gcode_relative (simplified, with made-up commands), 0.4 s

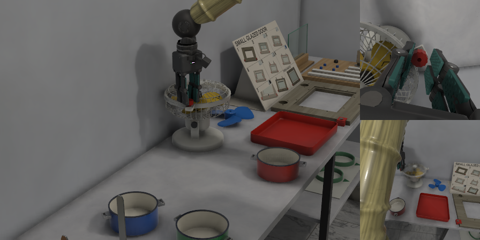R 823 -302 212, 0 -1 -100, 61 79 -1, 28. Camera 294 1286 822, 31 -87 -38, -95 -32 -2

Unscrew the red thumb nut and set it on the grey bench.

G91 G1 X-1.6 Y-0.8 Z0.1 A-0.2 B-0.2 C-1.1 S37.6
